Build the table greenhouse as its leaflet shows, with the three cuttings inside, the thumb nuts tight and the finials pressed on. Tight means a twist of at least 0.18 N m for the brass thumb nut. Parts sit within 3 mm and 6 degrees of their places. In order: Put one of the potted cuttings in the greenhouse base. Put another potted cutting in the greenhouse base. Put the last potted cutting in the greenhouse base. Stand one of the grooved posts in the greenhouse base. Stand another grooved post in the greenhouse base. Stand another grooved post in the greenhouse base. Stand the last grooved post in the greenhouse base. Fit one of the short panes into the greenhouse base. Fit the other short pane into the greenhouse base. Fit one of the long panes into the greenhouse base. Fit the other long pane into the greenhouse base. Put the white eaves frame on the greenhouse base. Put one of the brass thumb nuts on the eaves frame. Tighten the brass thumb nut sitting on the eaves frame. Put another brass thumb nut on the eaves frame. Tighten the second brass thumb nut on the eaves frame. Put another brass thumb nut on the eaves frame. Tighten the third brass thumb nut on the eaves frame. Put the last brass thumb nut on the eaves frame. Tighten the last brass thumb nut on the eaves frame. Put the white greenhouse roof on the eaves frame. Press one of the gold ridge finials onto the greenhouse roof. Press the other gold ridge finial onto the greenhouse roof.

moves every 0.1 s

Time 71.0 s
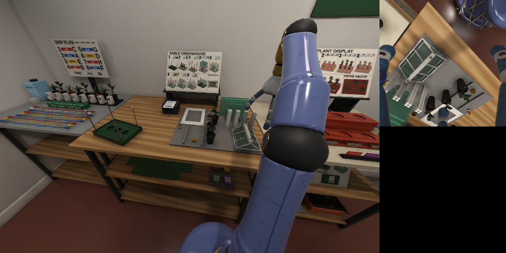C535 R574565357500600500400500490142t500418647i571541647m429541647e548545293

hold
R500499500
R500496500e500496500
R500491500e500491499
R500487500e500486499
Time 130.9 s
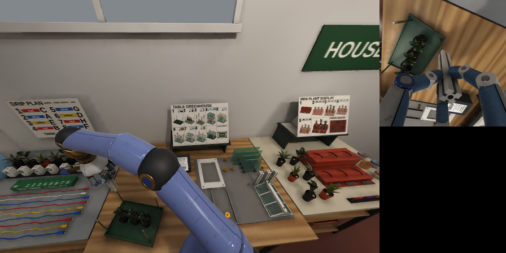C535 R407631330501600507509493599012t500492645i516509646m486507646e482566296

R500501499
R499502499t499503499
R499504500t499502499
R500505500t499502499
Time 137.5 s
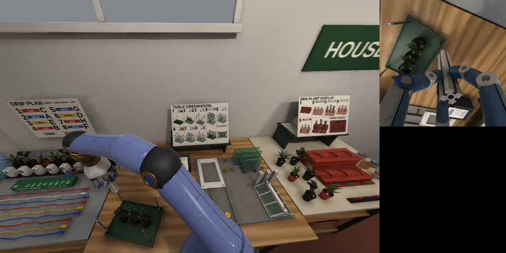C535 R407636330499600506509494599012t500492645i516509646m487507646e483565297

R500504500
R500499500i480496490
hold
hold
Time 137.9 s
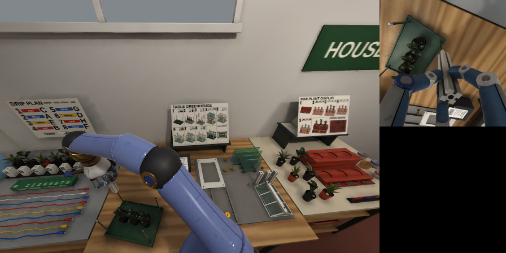C535 R407636330499600506509494599012t500492645i516509646m487507646e483565297

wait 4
R500499500
R500498500
R501498499
R501499499
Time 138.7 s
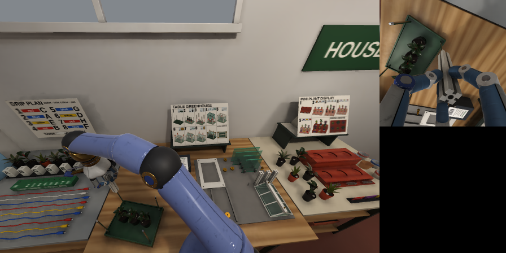C535 R407636330499600506509494599012t500492645i516509646m487507646e484565297

R501501499
R500503500
R500504500
R500503500
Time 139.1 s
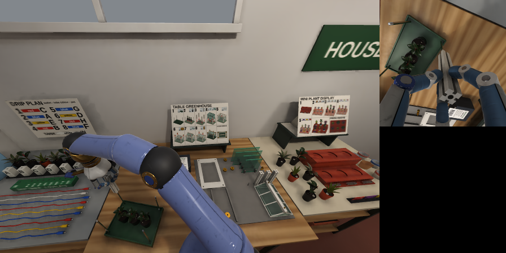C535 R407637330499600506509494599012t500492645i516509646m487507646e484565297

hold
hold
R500502500
R500513500
R501526500
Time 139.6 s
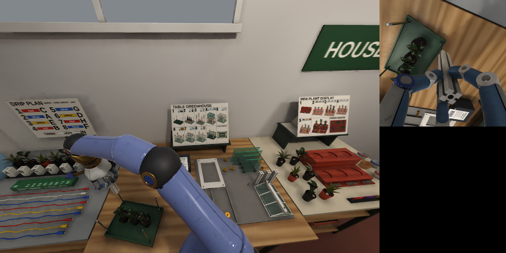C535 R407640330499600506509494599012t500492645i516509646m487507646e483566297

R500538500
R500543500
R500542500499500499500
R500538500
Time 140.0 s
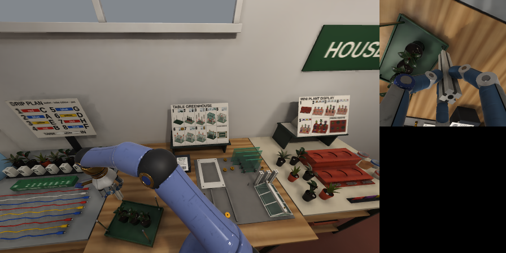C535 R407657330500600505509495599012t500492645i516509646m487507646e480570300

R500531500498500499500
R500522499498500499500
R500511500
hold
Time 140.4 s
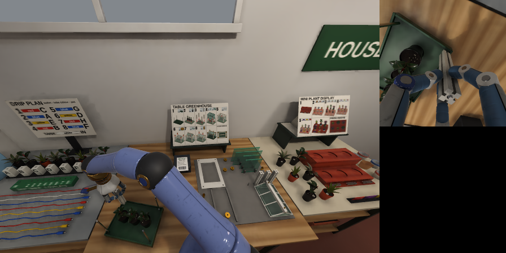C535 R407667330502600503509497600012t500492645i516509646m487507646e478575301

hold
R500499500
R500500500
R500503499
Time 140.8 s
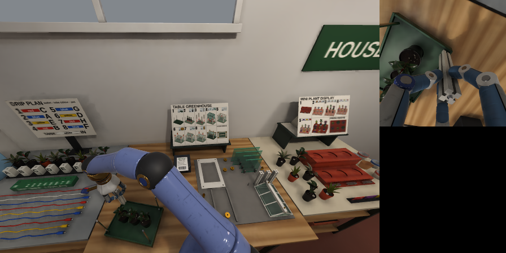C535 R407668330501600503509497600012t500492645i516509646m487507646e478575302

R501505498
R501507499
R500508499500499499500
R500508500
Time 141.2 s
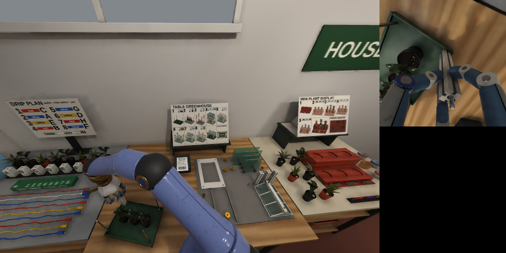C535 R407671329502600503509497600012t500492645i516510646m487507646e477576302

R500507500500499500500
hold
R500501500
Rt499502499
Rt499502499
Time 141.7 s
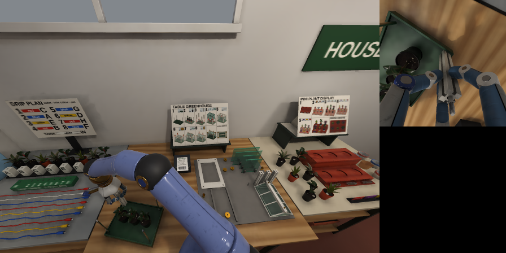C535 R407672330502600503508497600012t500492645i516509646m486507646e476577302

Ri486495493m515498493
Rt500501500i495499498m505499498
R500500500t500499500i500501500m499500500
Rt500498500i501501500m499501500
R500497500t500498500i501501500m499501500
R500487500t500497500i502501500m499502500
R501473500t500492500i505503500m496504500
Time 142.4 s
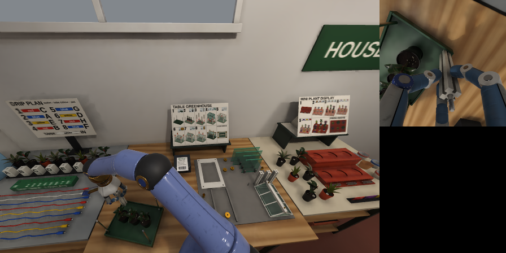C535 R407670329502600503508497600017t500489645i519511646m484508646e477576302

R503459500t500485501i509506500m491507500
R508451501500502500500i507504500m492505500
R523457504499505500500t500491501i504502501m496503501
R538469506499509500500i500500501
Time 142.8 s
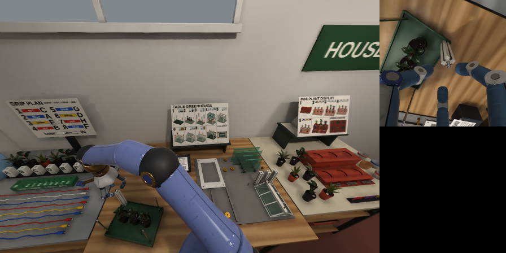C535 R412652330501600503511497599039t500475646i526515646m476514646e484566299

R549483508500512500500i498499500
R554494509500513500500
R556499509499513500500i498499500e536476495
R556500509499513499500
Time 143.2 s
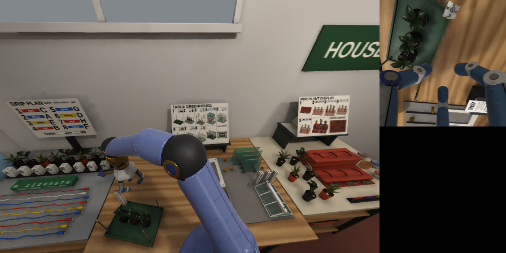C535 R431647333501600503527497596039t500473647i524514646m477514647e500554296

R556500509499513499500
R556500509500513500500
R557500510500513500500
R556500509499513499500
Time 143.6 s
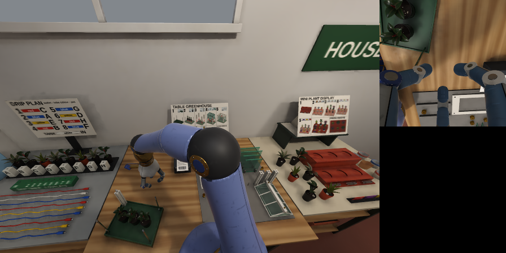C535 R458647338500600503547498588038t500473647i524514647m477514647e513546290

R555500509499513499500
R555500509500513500500
R556500509500513500500
R556500509499513499500
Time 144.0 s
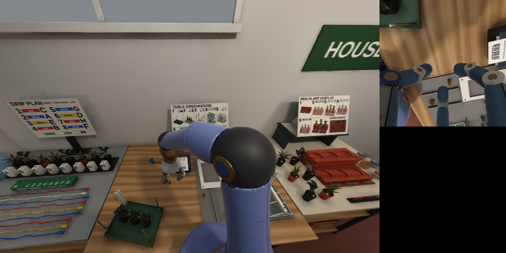C535 R482647342500600502564498577038t500473647i524514647m477514647e522542284

R555500509499513499500
R556500509500513499500
R556500509500513499500
R555499509500513500500
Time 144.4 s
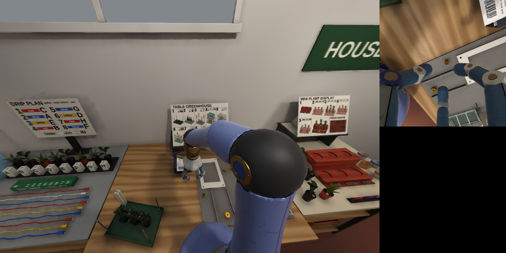C535 R506647346500600501578499563038t500473647i524514647m477514647e529540281

R555500510500513500500
R556500509500513499500
R556500509499513499500
R556499509499513499500
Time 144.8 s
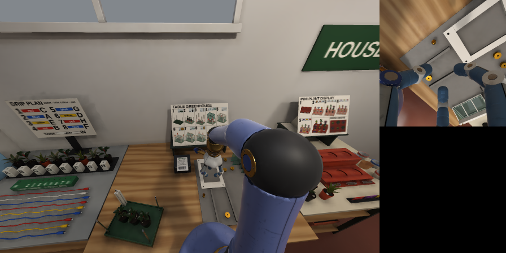C535 R527647349500600501587500549038t500473647i524514647m477514647e533540281

R556500509500513499500
R555500509500513499500
R555500509500513500500
R555500509500513500500
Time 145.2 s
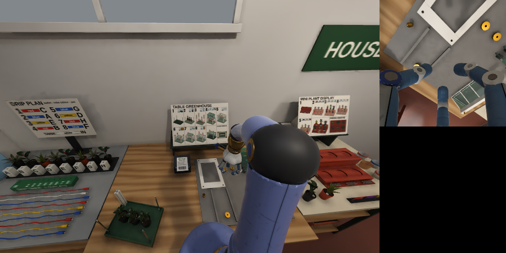C535 R554647354499600500596501528038t500473647i524514647m477514647e538542287

R556500509500513499500
R555500509500513499500
R555500509500513499500
R555500509500513499500
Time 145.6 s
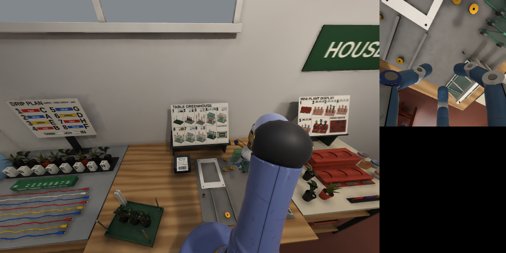C535 R578647358499600500600501509038t500473647i524514647m477514647e544545296

R555500509500513499500
R554503509501513499500
R547513508501511499500
R537522506500509500500
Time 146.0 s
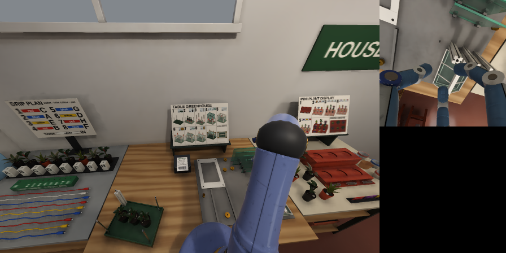C535 R601650362499600500600501490038t500473647i524514647m477514647e553553306

R522525504
R508522501501502499500
R500513500
hold
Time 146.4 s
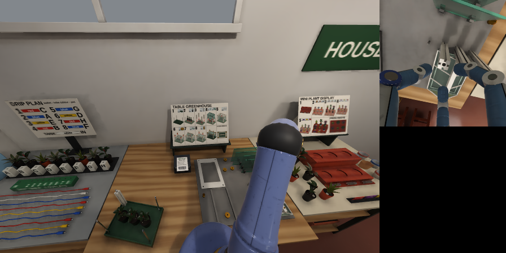C535 R607658362499600500599500485038t500473647i524514647m477514647e558557311

hold
hold
R499508501500491500500
R499518502500484500500
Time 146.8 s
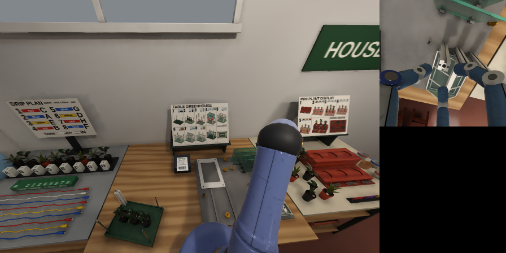C535 R607660363500600500600500490038t500473647i524514647m477514647e558558311

R499526502500484500500
R499529501500488500500
R499526501500493500500
R500521500
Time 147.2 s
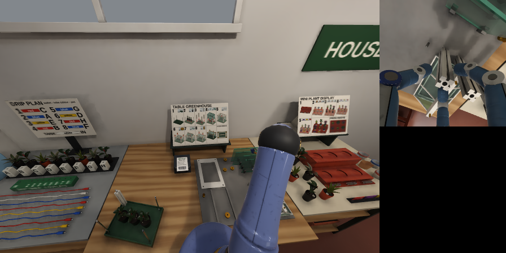C535 R606671363500600499600500509038t500473647i524514647m477514647e561562315

R500512500
hold
hold
hold
Rt500505500i495497500m505497500
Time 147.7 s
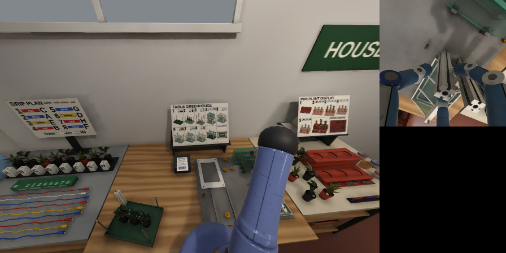C535 R606674363500600500600500509038t500473647i524514647m477514647e562563316

hold
Rt500505500m505497500
Rt500505500i495497500m505497500
Rt500505500i495497500m505497500
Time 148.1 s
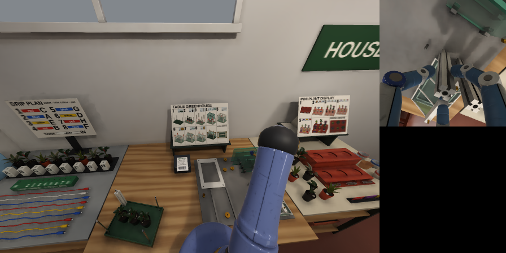C535 R606674363500600500600500509026t500479647i519511647m482511647e562563316

Rt500505500i495497500m505497500
Rt500505500i499500499m501499499
Rt500505500
Rt500505500i500501499
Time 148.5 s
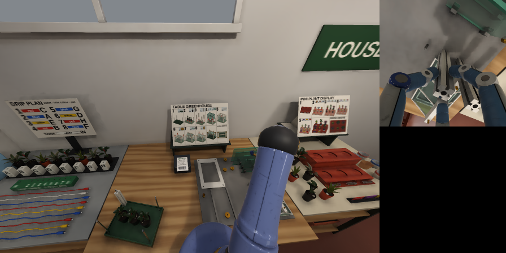C535 R606674363500600500600500509020t500484647i517509647m483509648e562563316

Rt500503498i492495497m509495496
Rt500506496i485491493m516492493
Rt500510494i480489490m520489490
Rt500511494m518492490
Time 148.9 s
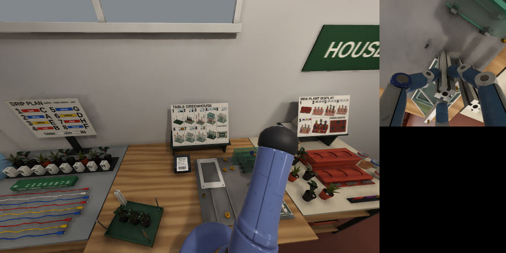C535 R606674363500600500600500509015t500487646i516507646m485507646e562563316

Ri481493491m518493491
hold
hold
R500486500m519494491
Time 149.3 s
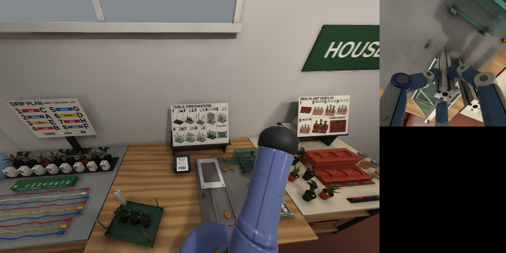C535 R606674363500600500600500509014t500488646i516507646m485506646e562563316

R499470500
R497457499500499500500
R493451498500496500500
R478459494500487500500
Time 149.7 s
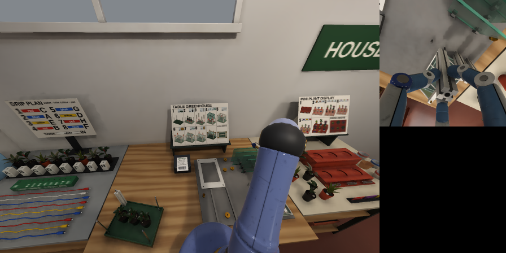C535 R604655363500600501599500514014t500488645i516507647m486507647e557556309

R460472489499478500500
R450481487499473500500t500509495i480493490m519493490
R447485487499470501500
R447487487499470501500
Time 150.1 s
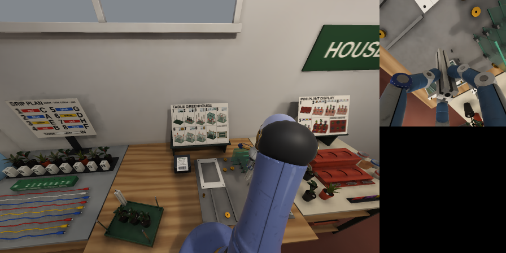C535 R582647357500600500585500552014t500488645i516507647m485507647e548546297

R447487487499470500500
R446487487499470500500t500508496i481494490m519494490
R446488487499470501500
R446488487499470501500
